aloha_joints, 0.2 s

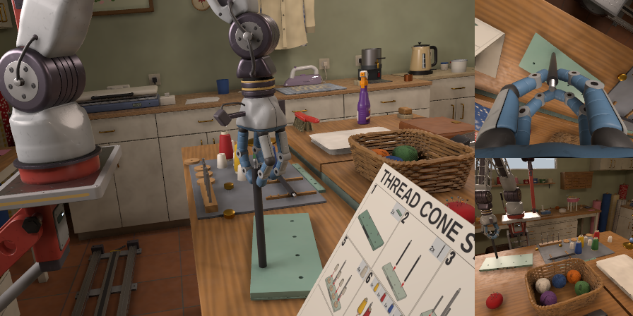R joints 24 27 124 0 29 -139, 623 -180 202, 0 0 -100, -43 90 0, 9, tips 19 -14 146, 18 11 146, -18 6 143, -18 -4 143. Torso joints 523. Base. Camera 487 -947 458, 11 96 -27, 99 -14 -8
[0.416, 0.472, 2.168, -0.004, 0.497, -2.429, 0.07, 0.019, -0.014, 0.146, 0.018, 0.011, 0.146, -0.018, 0.006, 0.143, -0.018, -0.004, 0.143, 0.523, 0.000, 0.000, 0.000]

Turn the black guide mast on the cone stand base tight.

[0.432, 0.479, 2.154, -0.008, 0.506, -1.910, 0.00, 0.019, 0.008, 0.135, 0.018, -0.018, 0.128, -0.018, -0.017, 0.130, -0.018, 0.018, 0.129, 0.523, 0.000, 0.000, 0.000]
